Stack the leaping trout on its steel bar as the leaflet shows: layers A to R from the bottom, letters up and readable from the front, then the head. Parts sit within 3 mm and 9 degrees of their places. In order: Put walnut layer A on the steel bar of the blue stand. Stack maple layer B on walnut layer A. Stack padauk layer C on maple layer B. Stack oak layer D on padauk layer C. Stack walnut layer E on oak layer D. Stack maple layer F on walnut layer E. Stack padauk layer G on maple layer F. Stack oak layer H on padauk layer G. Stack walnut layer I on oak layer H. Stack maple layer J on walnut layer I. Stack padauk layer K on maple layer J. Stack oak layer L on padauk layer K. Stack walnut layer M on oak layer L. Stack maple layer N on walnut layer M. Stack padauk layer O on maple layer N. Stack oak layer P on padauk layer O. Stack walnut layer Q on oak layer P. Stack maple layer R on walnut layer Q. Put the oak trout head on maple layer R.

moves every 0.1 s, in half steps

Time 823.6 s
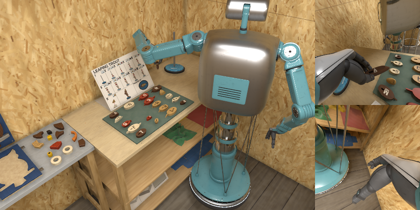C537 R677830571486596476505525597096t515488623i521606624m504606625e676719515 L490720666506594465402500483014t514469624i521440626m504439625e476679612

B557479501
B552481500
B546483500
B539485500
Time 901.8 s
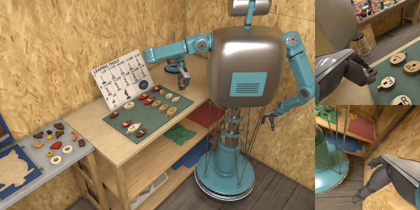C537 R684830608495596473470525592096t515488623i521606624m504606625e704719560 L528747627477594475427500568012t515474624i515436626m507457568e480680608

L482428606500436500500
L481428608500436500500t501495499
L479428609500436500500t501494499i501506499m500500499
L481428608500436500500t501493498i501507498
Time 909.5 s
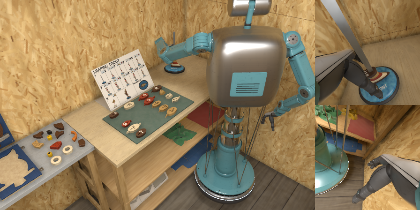C537 R684830608495596473470525592096t515488623i521606624m504606625e704719560 L519750733533594493477500403096t515512623i521395624m504394625e505697644

L492494502t500491501i500512501m500510500
L486486502t500489501i500514501m500512500
L475474506t500488500i500512500m500512500
L461464508t500488500i500512500m500512500
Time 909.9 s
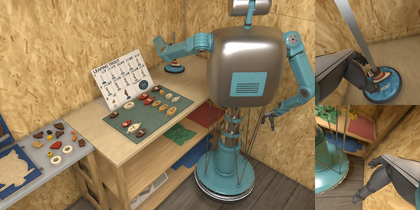C537 R684830608495596473470525592096t515488623i521606624m504606625e704719560 L516747734533594493477500403077t515500624i521410626m504407625e504695645

L455458503t500488500i500511500m500512500
L457458490t500487500i500511500m500512500
L465466461t500489500i500505500m500511500
L472476429500498500500t500497500i500504500m500505500e437496419
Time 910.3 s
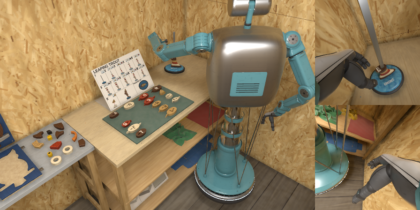C537 R684830608495596473470525592096t515488623i521606624m504606625e704719560 L506738729533594493477500403046t515484624i521423625m504423625e500692643

L486486406t500497500m500503500e427490391
L504492398500496500500t500501500e431478385
L537504411500490500500t500495499i500504499m500503499
L567514427498484501500t499500500i500501500m499500500
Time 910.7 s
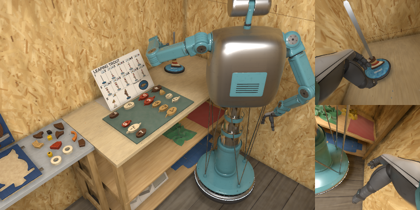C537 R684829608495596473470525592096t515488623i521606624m504606625e704719560 L508737712532595495482501402042t515483624i521426625m505425625e485687620

L592524440499480503500t500496500i500502500m500501500
L604526449499476503500t500499500i500498500m500499500
L607526452500476500500t500499500
L598522459500478500500
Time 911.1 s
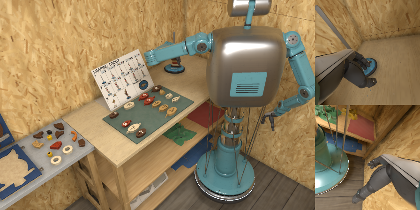C537 R684830608495596473470525592096t515488623i521606624m504606625e704719560 L531743699530595500499500400040t515481624i521425625m504425625e482683611

L570516470500484500500
L543508483502488499500
L519504492
L506502498
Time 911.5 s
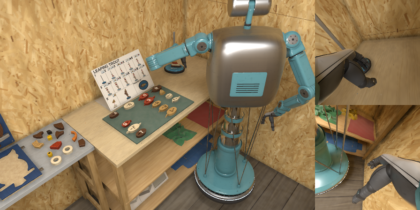C537 R684830608495596473470525592096t515488623i521606624m504606625e704719560 L539744695530595503507501400041t515481624i521425625m504425625e485691610

hold
hold
B500500501
B497504508
B491512521
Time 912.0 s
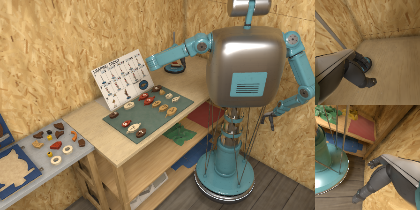C537 R682830609495596472469525592096t515488623i521606624m504606625e704719560 L537744694530595503508501400041t515481624i521425625m504425625e484691608

B485520536
L494500495500500500500 B479527548
B475532558
B471536566
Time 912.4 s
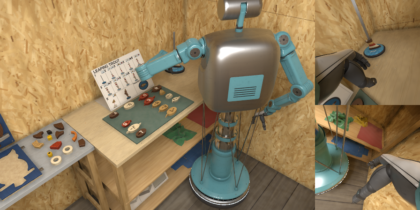C537 R665830610500596472455525586096t515488623i521606624m504606625e695719565 L507744671529595508524500403041t515481624i521425625m504425625e471691582

B469538570
B469538571
B471536568
B474533562
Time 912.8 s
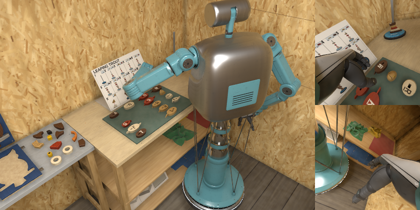C537 R642829607506596473437525574096t515488623i521606624m504606625e681719570 L475744633527595514544501410041t515481624i521425625m504425625e458691538

B478529553
B482523541
B488515528
B495507514
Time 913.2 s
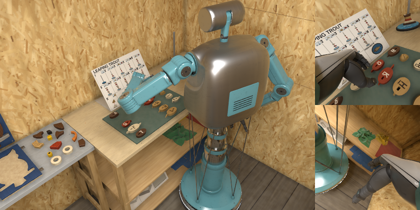C537 R631829604509596474430525567096t515488623i521606624m504606625e672719571 L462744611525595517554501416041t515481624i521425625m504425625e456691510

hold
hold
hold
hold
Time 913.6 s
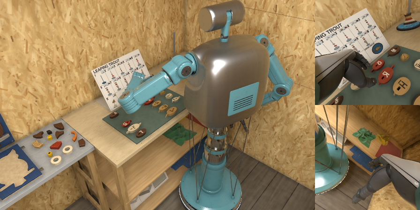C537 R630830604509596474429525566096t515488623i521606624m504606625e672719572 L462744610525595517554501416041t515481624i521425625m504425625e456691509

hold
hold
L515504502500498500500
L534508502500496500500
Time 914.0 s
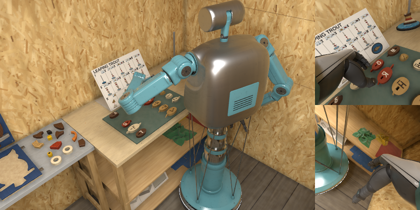C537 R630830604509596474429525566096t515488623i521606624m504606625e672719572 L464745610525595517555501417041t515481624i521425625m504425625e456692509

L564516505498492501500
L588524508497490503500
L606526511497488503500
L610526510499488503500
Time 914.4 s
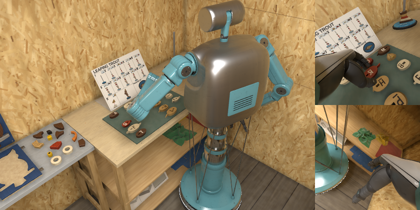C537 R630830604509596474429525566096t515488623i521606624m504606625e671719572 L483750612522596517561500421041t515481624i521425625m504425625e464706513

L607526509499488503500
L599526509497488503500
L588528508499490503500
L578530507500492500500
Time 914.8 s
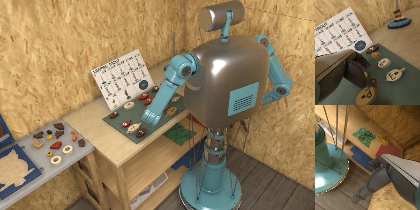C537 R630830604509596474429525566096t515488623i521606624m504606625e671719572 L501755613519596518567500426041t515481624i521425625m504425625e480722519

L558526505500494500500e545528517
L539516503500496500500
L517508501
L506504500
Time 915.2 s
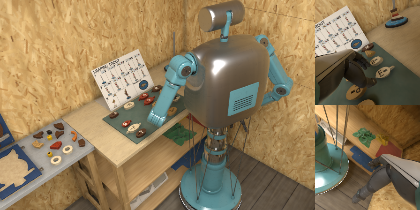C537 R630830604509596474429525566096t515488623i521606624m504606625e671719572 L510759614519596519570500428041t515481624i521425625m504425625e488726521

hold
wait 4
L504504505
L509510510
L518518517
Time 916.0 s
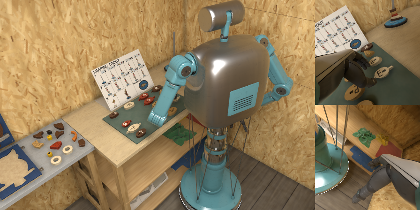C537 R630830604509596474429525566096t515488623i521606624m504606625e671719572 L511760615519596518569500428041t515481624i521425625m504425625e489727522

L522526523
L522528523
L518528517500502500500
L512526511
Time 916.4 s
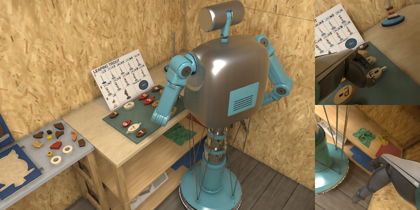C537 R630830604509596474429525566096t515488623i521606624m504606625e671719572 L515765619519597518569500428041t515481624i521425625m504425625e493729526

L508524506
L505518503
L503512501
L503506501
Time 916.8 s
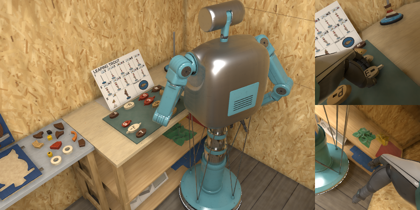C537 R630830604509596474429525566096t515488623i521606624m504606625e671719572 L516769620519597518569500427041t515481624i521425625m504425625e495730526

L502504499
L501506497
L499508498
Lm500500501
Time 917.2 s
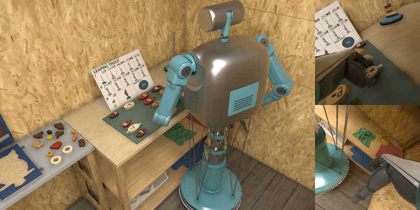C537 R630830604509596474429525566096t515488623i521606624m504606625e671719572 L517770620519596519569501428041t515481624i521425625m504425624e495730526

hold
hold
L501504497t500495500i500504500m500504501
L501500497
L501500497497500499500i500504500
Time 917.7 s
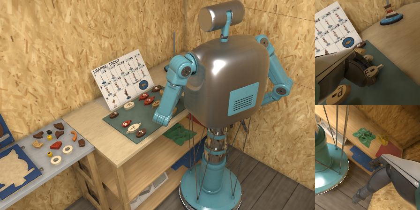C537 R630830604509596474429525566096t515488623i521606624m504606625e671719572 L516770620519597518569501427033t515477624i521428625m505428625e495730526

Lt500496500i500504500m500505500
Li500504500m499505500
Lt500496500i500504500m499505500
Lt500501500i500499500m500505500
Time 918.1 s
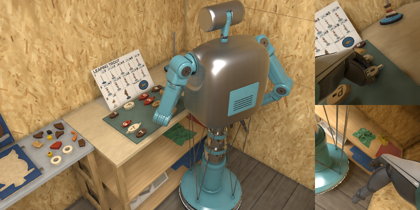C537 R630830604509596474429525566096t515488623i521606624m504606625e671719572 L517769620519597518569500428028t515475625i521432625m504432625e495730526

Lt500499500i501500500m500501500
Lt500494499i500503500
L500500500t500492498i500505499m500500499
L500490500t500492498m500502499
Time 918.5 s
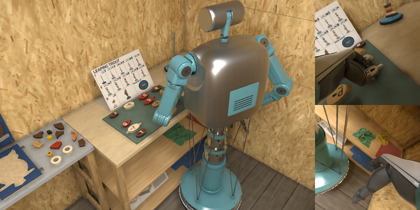C537 R630830604509596474429525566096t515488623i521606624m504606625e671719572 L517769620519597518569500428027t515474624i521432625m504433625e495730526

L500476500i500505499
L501454502t501496500i500504500e491498513
L501440502m500502500e489498518
L500446500
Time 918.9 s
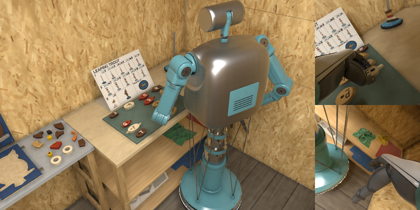C537 R630830604509596474429525566096t515488623i521606624m504606625e672719572 L517761620519597518569500428027t515475625i521432626m504433625e493730528

L500464500t501495499
L500482500
hold
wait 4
L501500502
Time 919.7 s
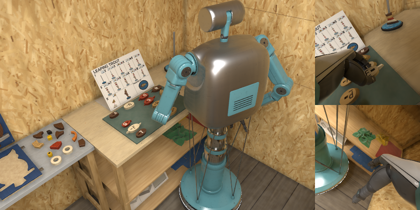C537 R630830604509596474429525566096t515488623i521606624m504606625e672719572 L517756620519597518569500428027t515474625i521432626m504433625e493730530

hold
hold
hold
L490490503
